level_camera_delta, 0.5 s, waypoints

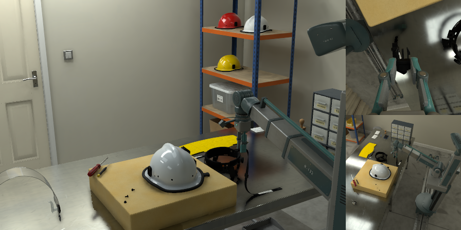R 292 712 1787, 0 100 0, -23 0 97, 26. Camera 937, -1 30 96, 100 2 0

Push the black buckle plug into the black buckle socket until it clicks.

R438583496501505499474
